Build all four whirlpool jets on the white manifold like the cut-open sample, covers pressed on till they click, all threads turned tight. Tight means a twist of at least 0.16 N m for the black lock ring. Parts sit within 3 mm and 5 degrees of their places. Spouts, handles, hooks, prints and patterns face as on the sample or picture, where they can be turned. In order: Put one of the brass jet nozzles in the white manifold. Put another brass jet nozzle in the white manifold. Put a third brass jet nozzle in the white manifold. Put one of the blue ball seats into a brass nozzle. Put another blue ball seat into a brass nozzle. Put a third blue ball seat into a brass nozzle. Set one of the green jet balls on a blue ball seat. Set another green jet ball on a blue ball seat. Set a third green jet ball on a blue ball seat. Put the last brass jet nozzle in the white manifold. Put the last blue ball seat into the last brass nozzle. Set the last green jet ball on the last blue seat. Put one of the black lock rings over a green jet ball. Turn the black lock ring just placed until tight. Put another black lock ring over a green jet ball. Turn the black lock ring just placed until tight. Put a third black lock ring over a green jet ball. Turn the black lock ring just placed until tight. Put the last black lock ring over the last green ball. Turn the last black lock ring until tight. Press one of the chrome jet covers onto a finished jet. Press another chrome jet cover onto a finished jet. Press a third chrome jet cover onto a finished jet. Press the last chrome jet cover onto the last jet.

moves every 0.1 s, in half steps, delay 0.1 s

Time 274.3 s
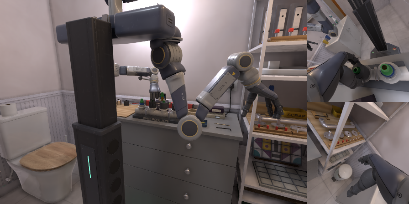C514 R606549402500600500600500503096t515488623i521606624m504606625r487607622l472604602e535558393 L497566523501600500495500600045t516484624i524423626m507424625r490458556l478458551e425509539

L498498501501494502500t500495500i500503500m500503500
Lt500501500i500499500m500499500r500501500
L498498501500498500500t500502500i499498500m500498500r500501500
L497500499500494500500t500503500i499497500m500497500
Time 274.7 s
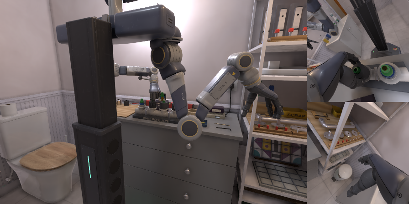C514 R606549402500600500600500503096t515488623i521606624m504606625r487607622l472604602e535558393 L497566523500600500492500600048t516485625i524422626m507422626r490458556l478458551e425509539

L497500499500484500500t500504500i500497500m500497500
L497498499500464500500t500504500i500495500m500496500r500501504l500501503e466506499
L496498497500440500500i500497500
L495500498500416500500r500501507l501502506e419508492
